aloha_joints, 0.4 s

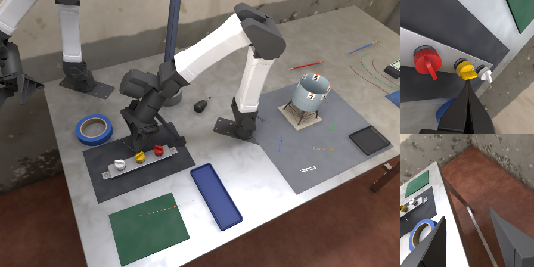R joints -54 -12 142 53 31 103, 311 -360 927, 68 52 -51, 47 -85 -24, 75. L joints 62 -2 130 19 101 -55, 283 23 857, 43 -39 -82, 79 -29 55, 0. Camera 687 308 1558, -59 -15 -79, -32 95 6
[1.087, -0.038, 2.267, 0.327, 1.770, -0.962, 0.00, -0.947, -0.210, 2.479, 0.919, 0.539, 1.803, 1.00]

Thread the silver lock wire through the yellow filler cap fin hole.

[1.077, -0.050, 2.276, 0.326, 1.760, -0.975, 0.00, -0.947, -0.210, 2.479, 0.919, 0.539, 1.803, 1.00]
